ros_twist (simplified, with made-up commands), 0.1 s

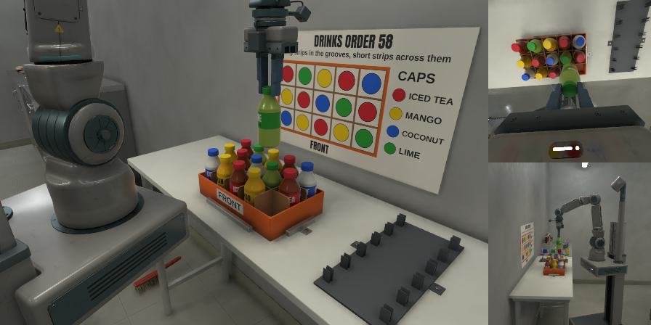R 364 -210 320, 0 0 -100, -33 -95 0, 28. Base. Camera -226 -519 434, 77 50 -39, 53 -85 -2

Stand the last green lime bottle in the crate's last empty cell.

twist: {linear: {x: -0.128, y: -0.083, z: -0.141}, angular: {x: 0.00, y: 0.00, z: 0.00}}
gripper: {position: 0.024}
cmd_vel: {linear: {x: 0.000, y: 0.000}, angular: {z: 0.00}}
